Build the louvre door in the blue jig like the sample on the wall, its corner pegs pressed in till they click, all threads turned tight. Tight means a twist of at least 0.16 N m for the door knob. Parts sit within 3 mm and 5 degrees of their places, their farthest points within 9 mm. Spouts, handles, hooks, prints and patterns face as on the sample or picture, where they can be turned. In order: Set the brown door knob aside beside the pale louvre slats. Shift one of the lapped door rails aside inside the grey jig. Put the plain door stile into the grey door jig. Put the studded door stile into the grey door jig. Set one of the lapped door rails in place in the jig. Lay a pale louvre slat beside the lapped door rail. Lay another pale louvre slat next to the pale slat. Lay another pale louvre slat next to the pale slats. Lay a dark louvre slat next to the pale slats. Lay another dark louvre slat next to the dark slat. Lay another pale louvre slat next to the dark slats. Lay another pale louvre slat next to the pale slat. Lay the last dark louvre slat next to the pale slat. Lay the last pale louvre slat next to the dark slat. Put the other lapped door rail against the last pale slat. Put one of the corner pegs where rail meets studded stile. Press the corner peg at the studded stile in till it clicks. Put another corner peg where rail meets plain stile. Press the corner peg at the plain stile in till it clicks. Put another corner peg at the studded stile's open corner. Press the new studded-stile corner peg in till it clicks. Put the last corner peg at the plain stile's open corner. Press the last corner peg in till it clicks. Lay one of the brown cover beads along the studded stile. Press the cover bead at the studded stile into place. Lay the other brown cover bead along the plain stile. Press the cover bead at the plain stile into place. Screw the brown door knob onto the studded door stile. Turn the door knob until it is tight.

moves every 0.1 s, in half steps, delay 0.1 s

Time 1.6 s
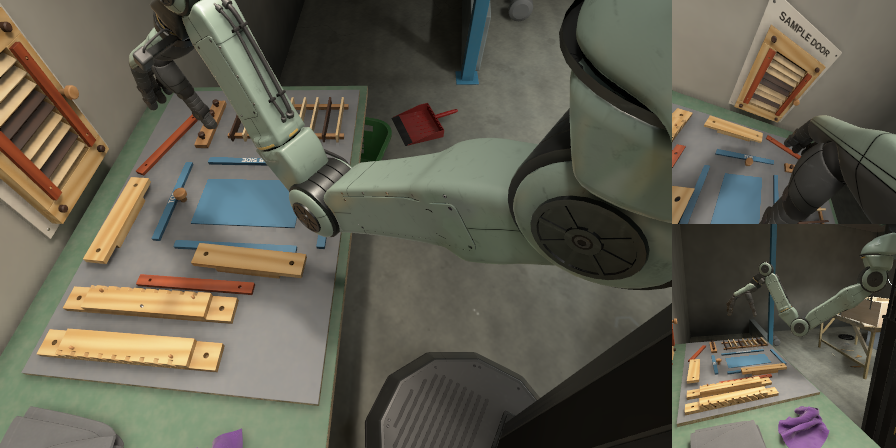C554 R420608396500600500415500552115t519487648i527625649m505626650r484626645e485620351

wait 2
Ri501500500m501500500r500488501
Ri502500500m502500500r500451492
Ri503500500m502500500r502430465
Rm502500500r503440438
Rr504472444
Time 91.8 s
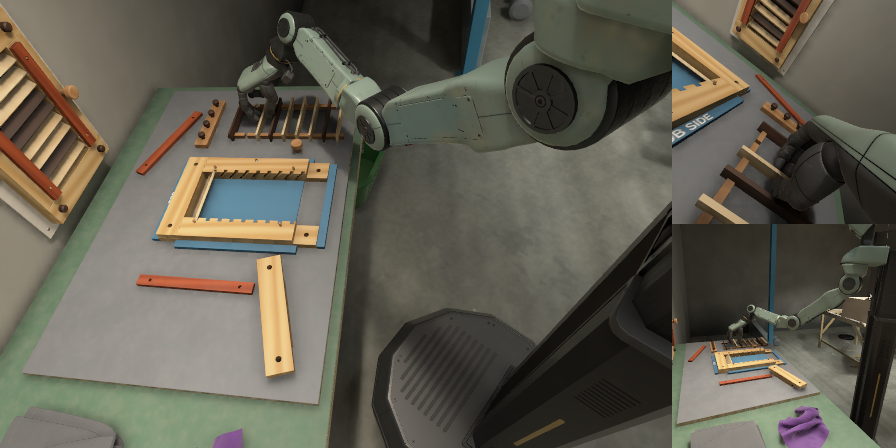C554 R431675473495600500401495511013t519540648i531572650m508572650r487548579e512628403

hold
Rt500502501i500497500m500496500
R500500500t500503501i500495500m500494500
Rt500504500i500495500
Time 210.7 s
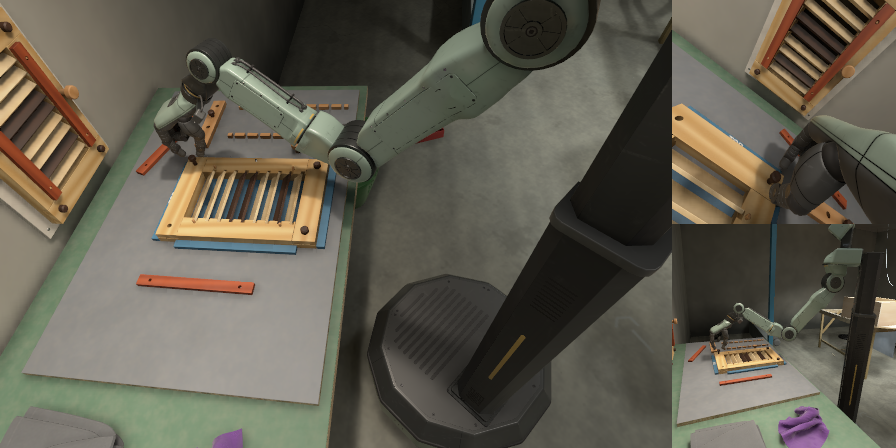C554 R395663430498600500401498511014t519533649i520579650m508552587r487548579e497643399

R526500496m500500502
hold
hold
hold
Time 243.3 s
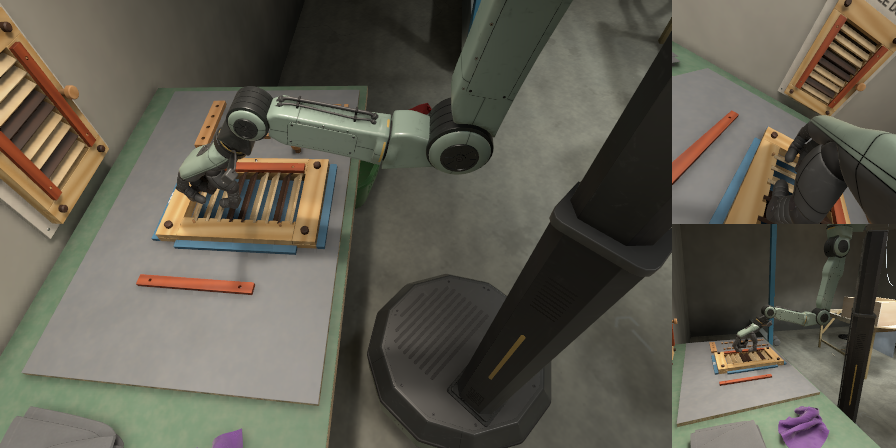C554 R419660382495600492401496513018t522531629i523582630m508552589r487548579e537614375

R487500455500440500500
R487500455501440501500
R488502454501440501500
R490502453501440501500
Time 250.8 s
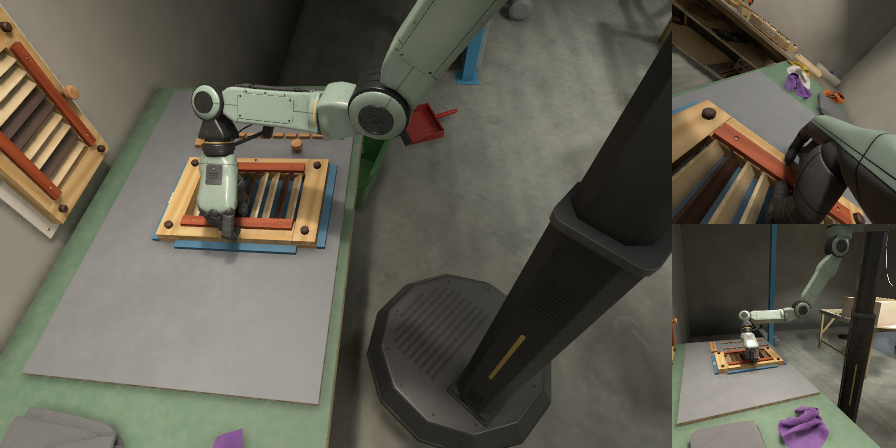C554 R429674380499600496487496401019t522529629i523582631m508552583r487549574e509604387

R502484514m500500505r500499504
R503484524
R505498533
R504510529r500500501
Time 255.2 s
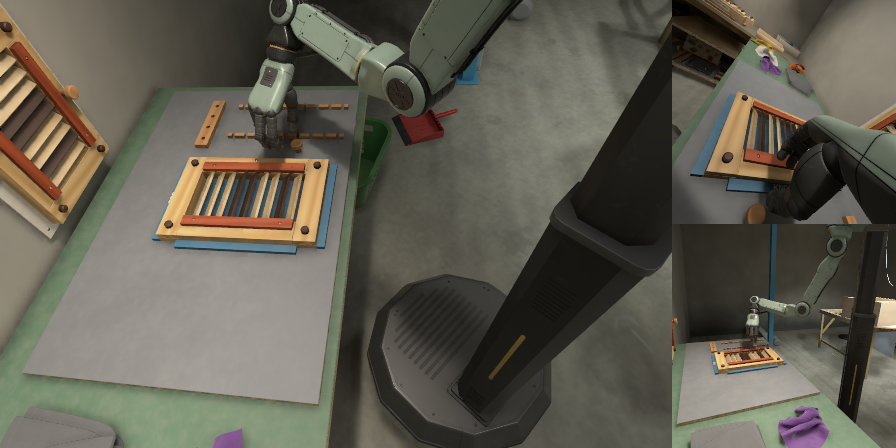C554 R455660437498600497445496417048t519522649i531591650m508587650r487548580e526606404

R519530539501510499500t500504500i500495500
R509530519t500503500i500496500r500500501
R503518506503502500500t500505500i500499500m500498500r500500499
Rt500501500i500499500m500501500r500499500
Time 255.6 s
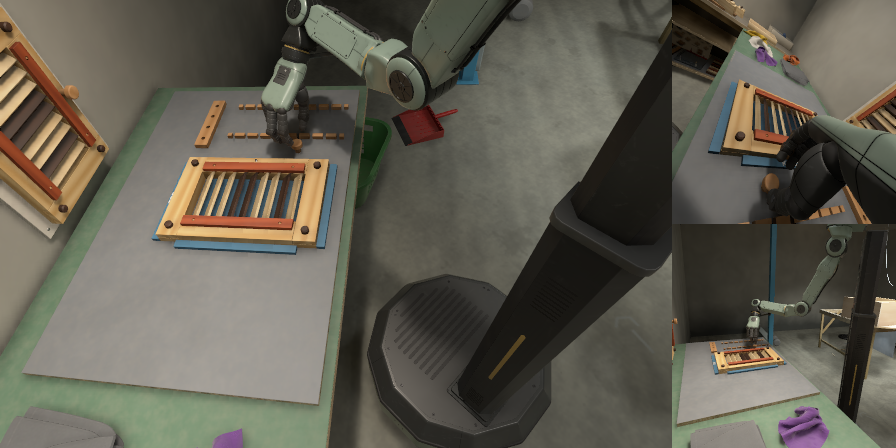C554 R457665443498600497441497420040t520526649i531586650m508585650r487549580e527606406

Rt500502500i500498500m500499500
R500500500t500499500i500499500m500501500r500500501
R500504500
R500518500
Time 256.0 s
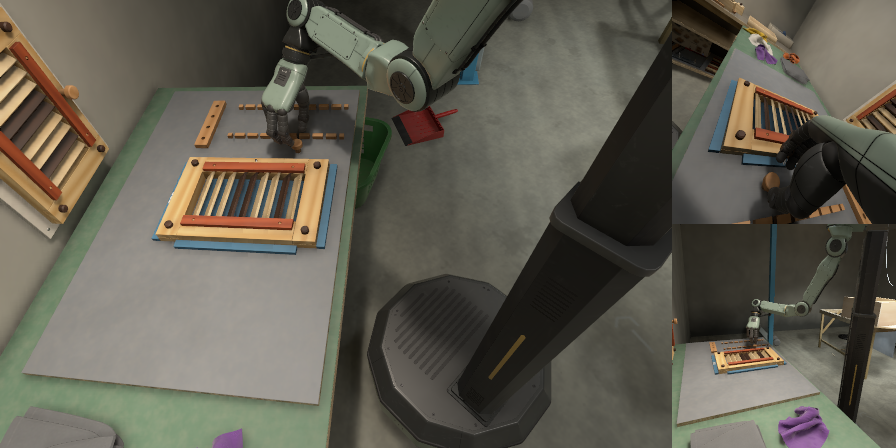C554 R457666443498600498440497420039t520527649i531585650m508585650r487548580e527606405

R500534500
R500538500
R500532500
R500520500
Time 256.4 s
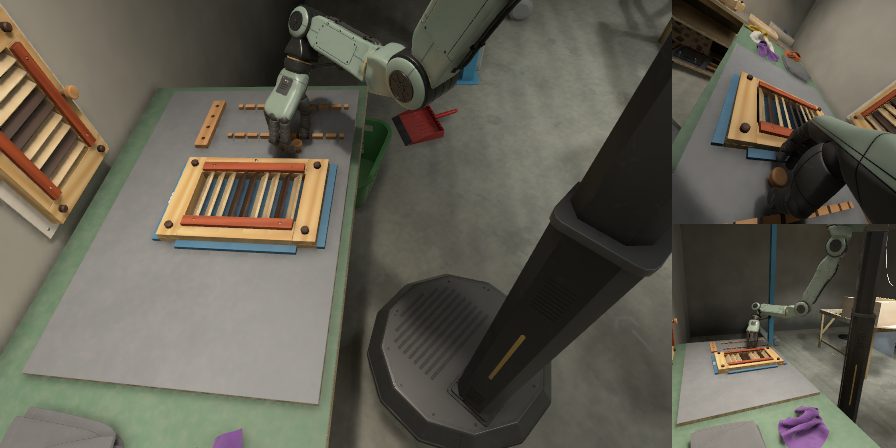C554 R457673443499600498440497420040t520527649i531585650m508585650r487548580e526606406

hold
hold
hold
Rt500502500i500499500m500498500
Rt500505500i500495500m500495500
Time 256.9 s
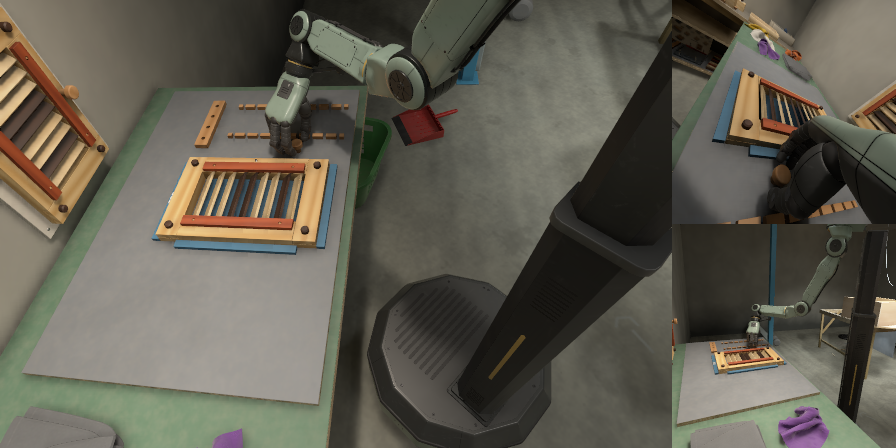C554 R457674443498600498440497420039t520527649i531585650m508585650r487548580e526606406

hold
Rt500504500i500495500m500495500
Rt500504500i500495500m500495500
Rt500504500i500495500m500495500
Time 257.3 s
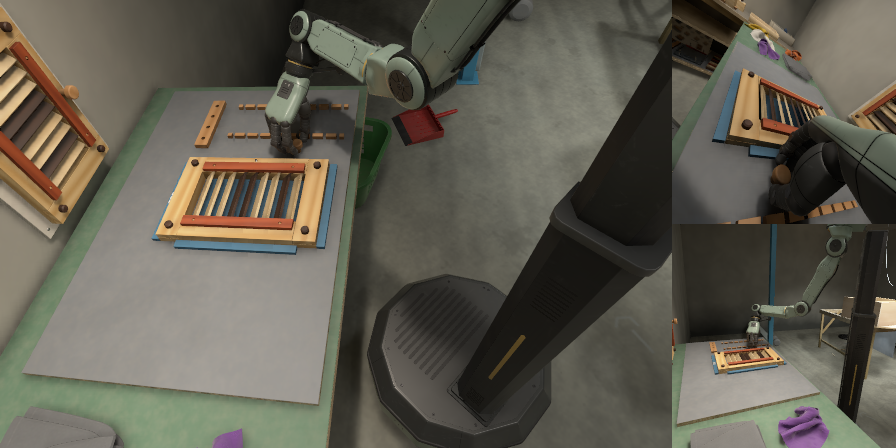C554 R457674443498600498440497420027t520532649i531579650m508579650r487548580e526606406

Rt500504500i500495500m500495500
Rt500499500i500495500m500499500
Rt500504499i500499499m500498499r500500499
R500500500t501511497i499497498m500496498r500500497
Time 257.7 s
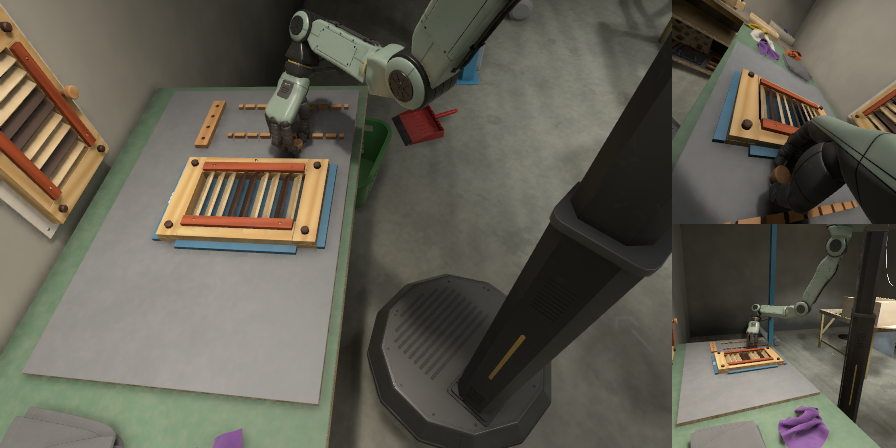C554 R457674443498600498440497420024t520533649i531575650m508576650r487548580e526606406

Rt501516496i499496498m500494497r500500496
Rt501512497m500495498
R500494500r500500496
R500470500
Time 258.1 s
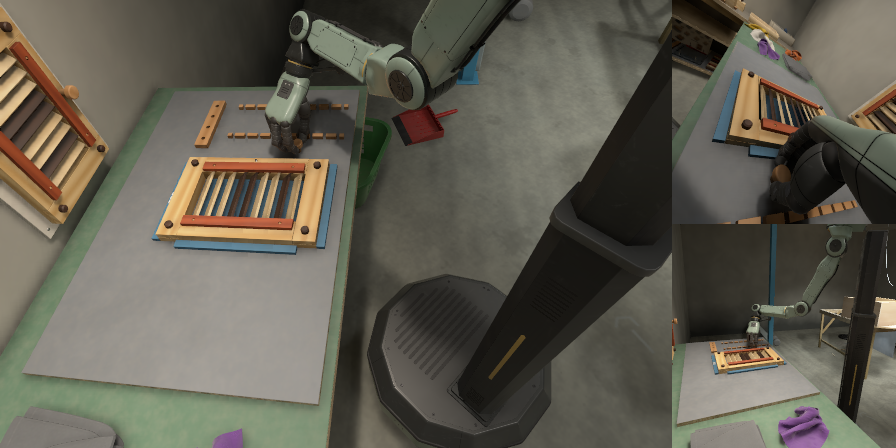C554 R457673443498600498440497420021t520535648i531576649m508576650r487549576e526606406

R496444498500496500500i499494499m500494498r500500497
R478428487500482500500t501512497r500501497
R457428476499466499500t501514496i499493498m500493497r500501497
R438452467499450499500t501516496m499492497r500501497
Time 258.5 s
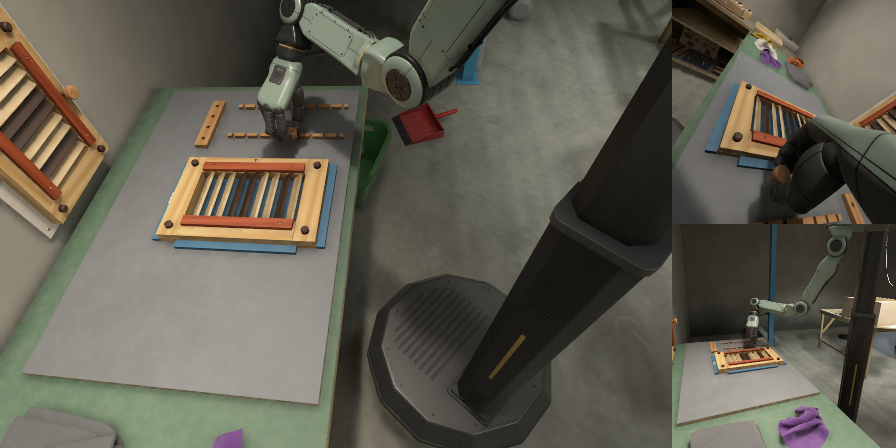C554 R453659440499600498452498413021t520535648i531575650m508576650r487549571e522604407

R427478461499442499500i499493498r500501497
R431494462499444499500t501515496
R438502467499450501500
R451514472499460501500r500502498
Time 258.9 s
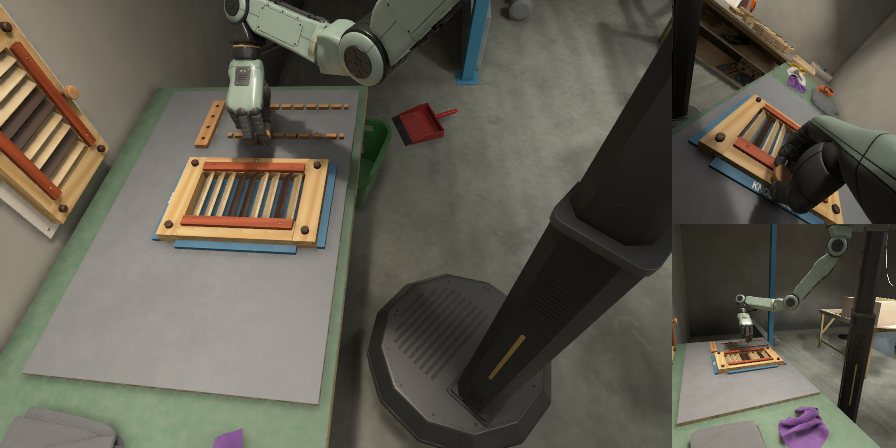C554 R438657432500600497492497400021t520536648i531575650m508576649r487550569e503592412

R464530481500472500500
R479532489500484500500
hold
hold
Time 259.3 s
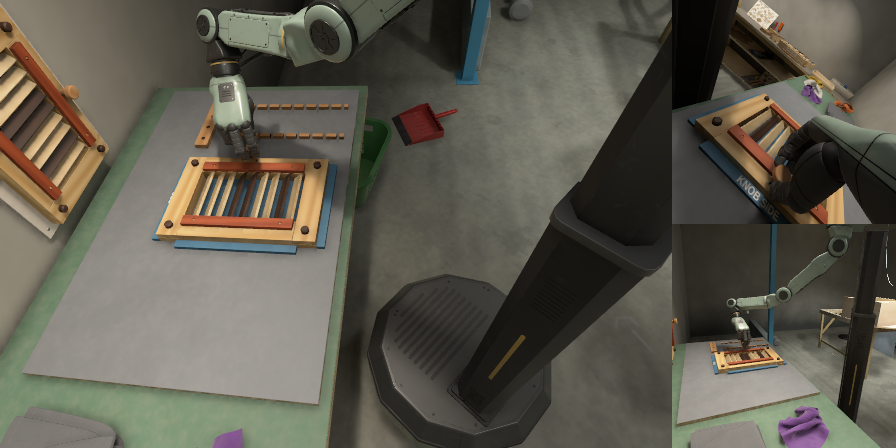C554 R433663429501600497506497400021t520536648i531575650m508576649r487552567e493584414

R501498501501500501500
hold
hold
R499508499
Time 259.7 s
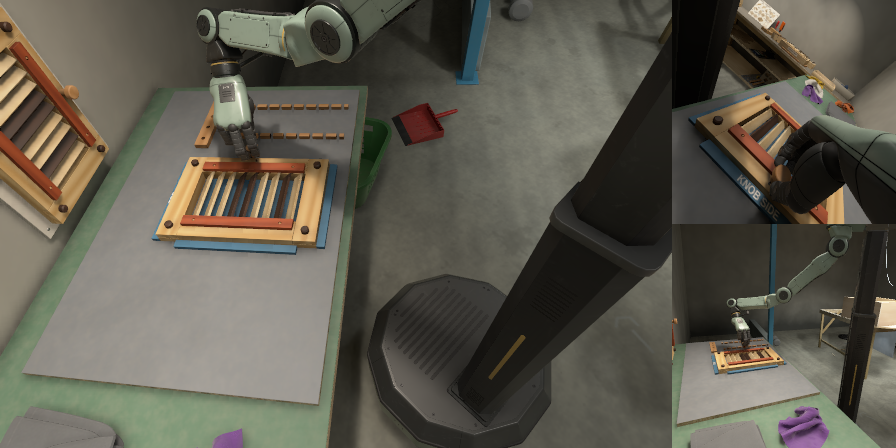C554 R433662429500600497506497400021t520536648i531575650m508576649r487552567e494585414

R500514500501500501500
R500514500
R500512500
R500508500
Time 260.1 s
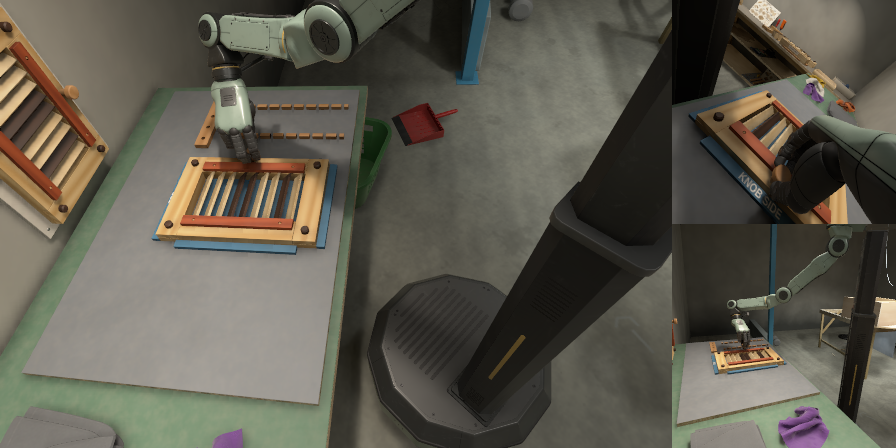C554 R433665429500600498506498400021t520536648i531575650m508576649r487552567e493584414

R500506500
hold
R500502500
hold
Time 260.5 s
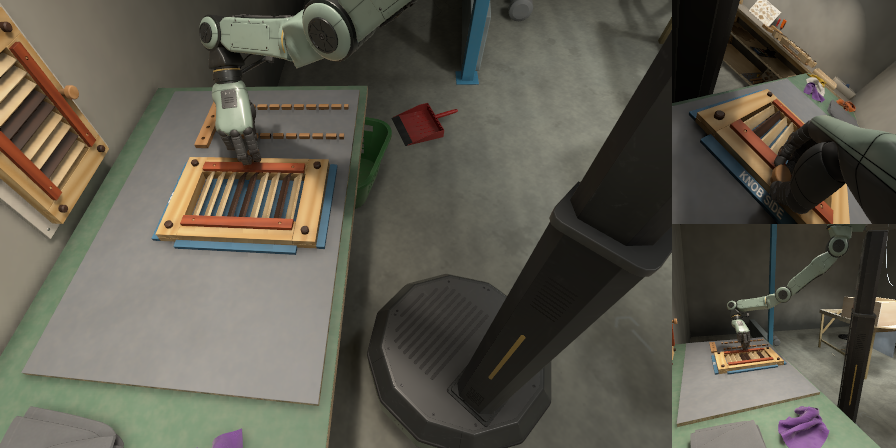C554 R433666429500600498506498400021t520536648i531575650m508575649r487552567e493584414

hold
R500502500500512500500
R500502500500526500500
R500502500500544500500
R500502500500560500500
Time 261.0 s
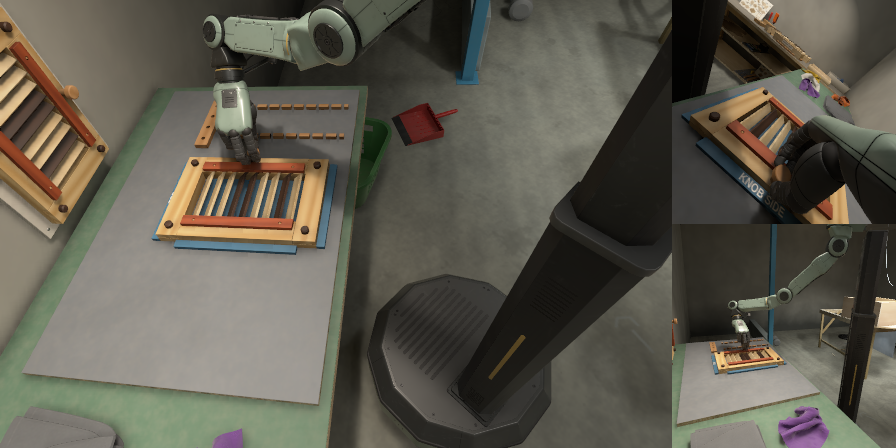C554 R433666429500600498493498400021t520536648i531575650m508575649r487552567e499590412

R501502499500570500500
R501502499501576501500
R501502499501582501500
R501502499500584500500
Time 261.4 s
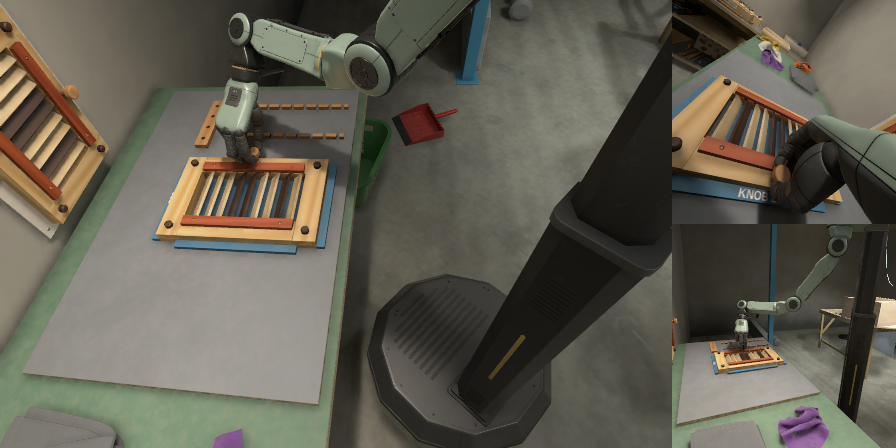C554 R433666429499600499443499418021t520536648i531575650m508575649r487552567e516603403

R500502500499584501500
R500502500501578501500
R501502499501574501500
R501502499501570501500
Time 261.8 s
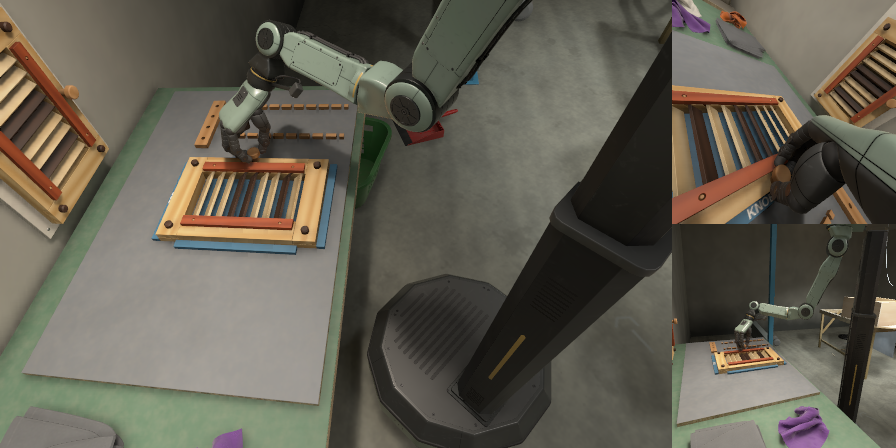C554 R433666429499600500406499465021t519536648i531575650m508575649r487552567e530611391

R500502500500566500500
R500502500500562500500
R501502499501560501500
R500502497501556501500
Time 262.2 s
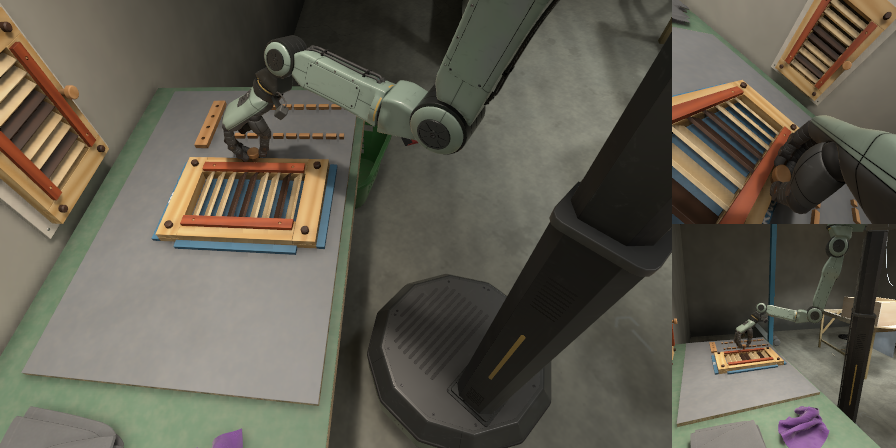C554 R433666429498600500401498514021t519536648i531575650m508575649r487552567e537614383

R499502499500554500500
R500502500501554499500
R500502500501552499500
R500502500500552500500i498492498m500494498
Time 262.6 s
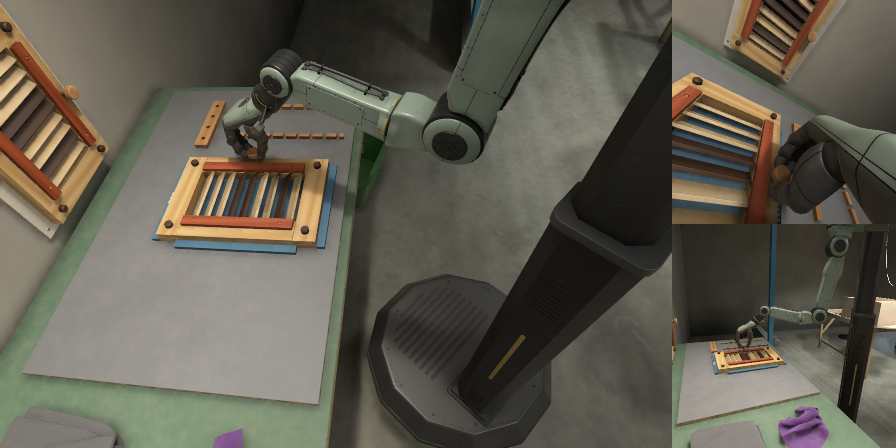C554 R433666429498600501415498552020t519536648i531575650m507575649r487552567e539614379

R500502500500554500500
R499502499500558500500
R499502499500560500500
R500502500500562497500
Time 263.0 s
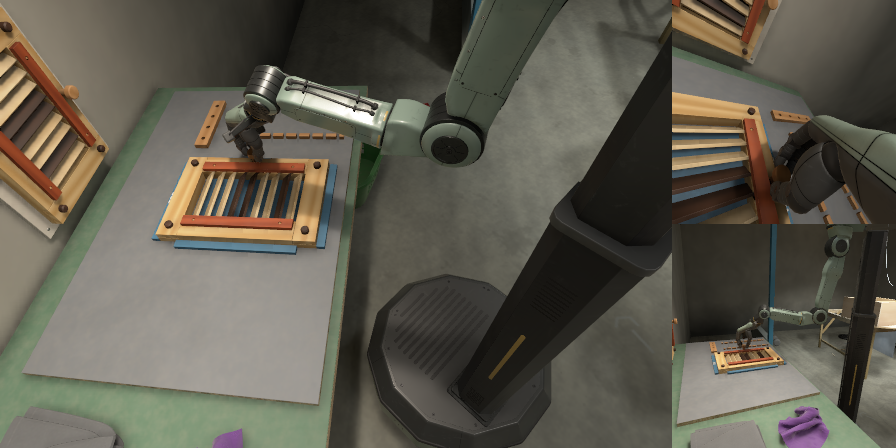C554 R433666429498600502444498583021t519536648i530575650m508576650r487552567e535613378

R500502500499568499500
R499502499499572499500
R499502499499576499500
R500502500499580499500
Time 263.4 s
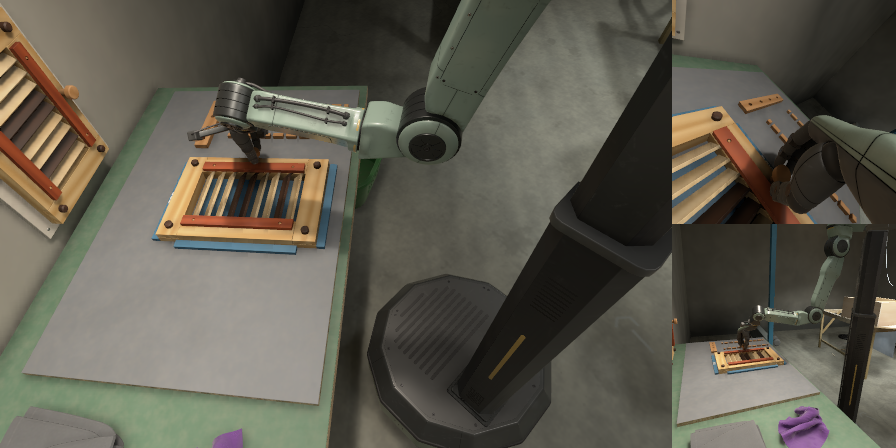C554 R433666429500600502493498600021t519536648i530575650m508576650r487552567e521610379

R500502500499582499500
R499502501499584499500
R499502501499582499500
R500502500499578499500
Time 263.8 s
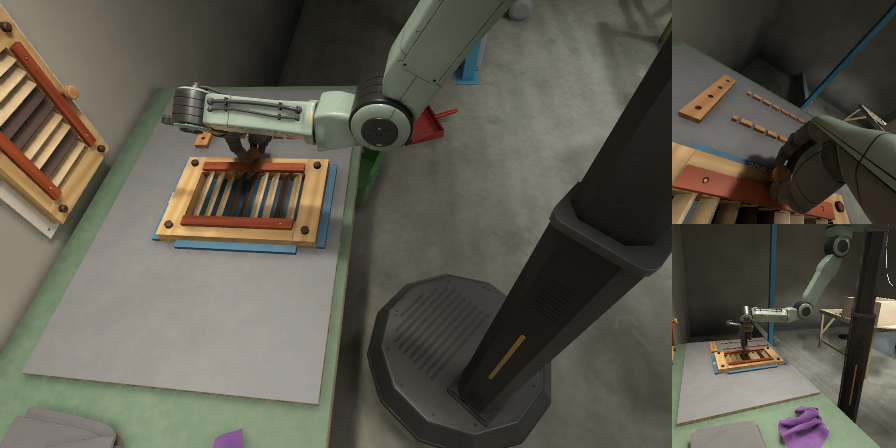C554 R432666429500600502554498584021t519536648i530575650m508576650r487552567e501600383

R500502500499556499500
R500502500499524499500
hold
hold
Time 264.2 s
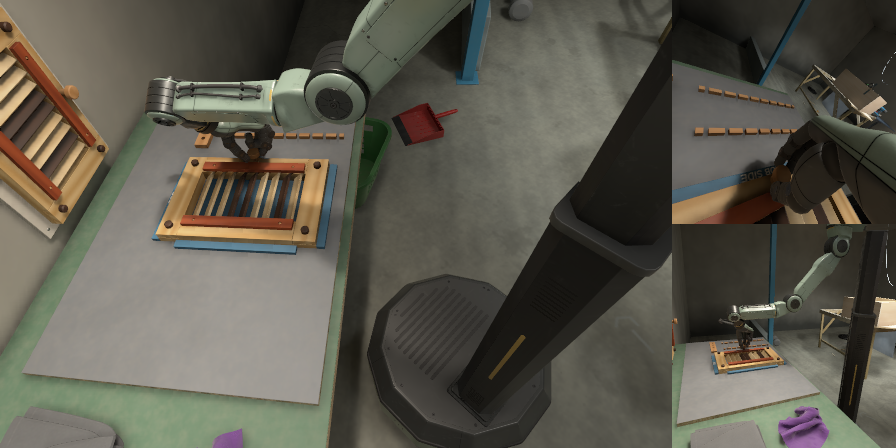C554 R432666429502600501578498562021t519536648i530575650m508576650r487552567e492594386

hold
R499500499500496500500t501507498i499496499m500497499
R499500499501490499500t499500500i500501500m500500501
R500500497501474499500t500499500m500501500
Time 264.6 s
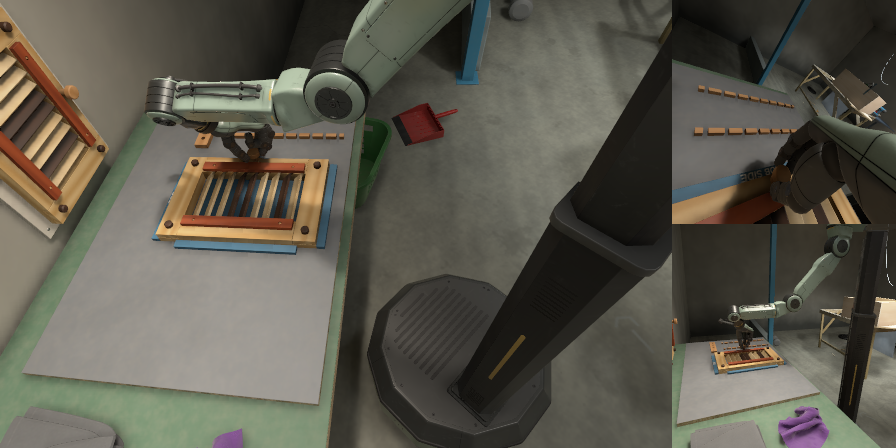C554 R432666429502600501577497564021t519535648i530576650m507576650r487552567e493594386

R500500497500458500500
R500500500500440503500t500499500i500501500m500501499
R500500500500424503500t500498500m500502500
R501500499501416501500t500495500i500503500m500505500
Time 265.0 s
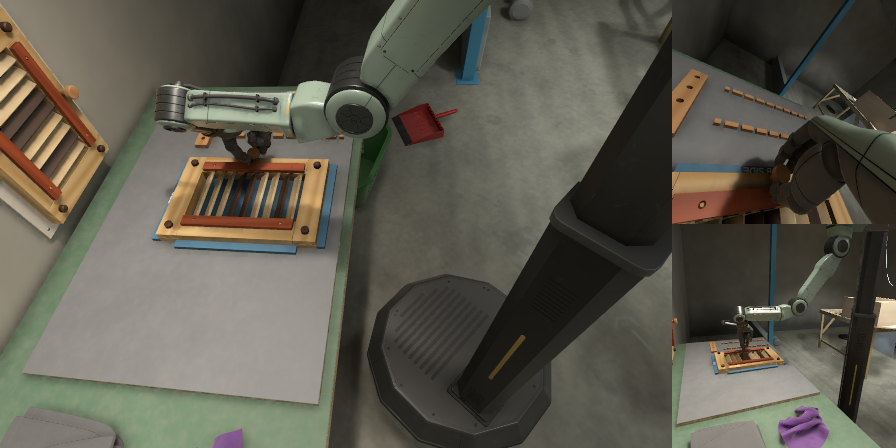C554 R432666429502600502549498587025t519534648i531578650m507578650r487552567e507604381

R500500500501414501500t500496500i500504500
R501500501501418501500t500498500m500502500
R501500501501422501500m500501500r500498504
R501500501501426501500r500497507
